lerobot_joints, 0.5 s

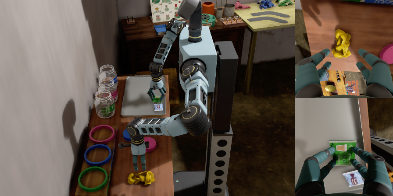R joints 34 76 -87 128 -136 62 80, 256 -271 24, 0 0 -100, -96 27 0, 40, tips 19 -28 131, 19 28 131, -19 28 131, -19 -28 131. L joints 56 91 -85 121 -106 65 -52, 334 383 116, 0 0 -100, 6 -100 0, 66, tips 19 41 131, 19 -41 131, -19 -41 131, -19 41 131. Torso joints 877. Base. Camera 204 1459 1272, 6 -81 -59, -100 -3 -6
{"right_j1.pos": 34.5, "right_j2.pos": 75.7, "right_j3.pos": -86.6, "right_j4.pos": 128.0, "right_j5.pos": -135.7, "right_j6.pos": 61.5, "right_j7.pos": 79.5, "right_grip.pos": 35, "right_thumb_x.pos": 18.6, "right_thumb_y.pos": -27.9, "right_thumb_z.pos": 131.2, "right_index_x.pos": 18.6, "right_index_y.pos": 27.9, "right_index_z.pos": 131.4, "right_middle_x.pos": -18.6, "right_middle_y.pos": 27.6, "right_middle_z.pos": 131.4, "right_ring_x.pos": -18.6, "right_ring_y.pos": -28.0, "right_ring_z.pos": 131.2, "left_j1.pos": 55.9, "left_j2.pos": 90.8, "left_j3.pos": -85.4, "left_j4.pos": 121.1, "left_j5.pos": -106.2, "left_j6.pos": 64.9, "left_j7.pos": -52.4, "left_grip.pos": 59, "left_thumb_x.pos": 18.7, "left_thumb_y.pos": 41.2, "left_thumb_z.pos": 131.2, "left_index_x.pos": 18.6, "left_index_y.pos": -41.2, "left_index_z.pos": 131.3, "left_middle_x.pos": -18.6, "left_middle_y.pos": -41.1, "left_middle_z.pos": 131.4, "left_ring_x.pos": -18.6, "left_ring_y.pos": 41.1, "left_ring_z.pos": 131.4, "t1.pos": 876.8, "forward.pos": 0.0, "left.pos": 0.0, "turn_left.pos": 0.0}

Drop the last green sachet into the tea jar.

{"right_j1.pos": 33.9, "right_j2.pos": 74.8, "right_j3.pos": -86.9, "right_j4.pos": 126.8, "right_j5.pos": -136.5, "right_j6.pos": 60.8, "right_j7.pos": 79.7, "right_grip.pos": 23, "right_thumb_x.pos": 18.6, "right_thumb_y.pos": -16.1, "right_thumb_z.pos": 131.2, "right_index_x.pos": 18.6, "right_index_y.pos": 15.9, "right_index_z.pos": 131.3, "right_middle_x.pos": -18.6, "right_middle_y.pos": 15.7, "right_middle_z.pos": 131.2, "right_ring_x.pos": -18.6, "right_ring_y.pos": -16.4, "right_ring_z.pos": 131.1, "left_j1.pos": 56.0, "left_j2.pos": 90.6, "left_j3.pos": -85.4, "left_j4.pos": 120.9, "left_j5.pos": -106.2, "left_j6.pos": 65.0, "left_j7.pos": -52.4, "left_grip.pos": 60, "left_thumb_x.pos": 18.7, "left_thumb_y.pos": 41.1, "left_thumb_z.pos": 131.3, "left_index_x.pos": 18.6, "left_index_y.pos": -41.3, "left_index_z.pos": 131.3, "left_middle_x.pos": -18.6, "left_middle_y.pos": -41.7, "left_middle_z.pos": 131.5, "left_ring_x.pos": -18.6, "left_ring_y.pos": 41.2, "left_ring_z.pos": 131.3, "t1.pos": 876.7, "forward.pos": 0.1, "left.pos": 0.0, "turn_left.pos": 0.0}
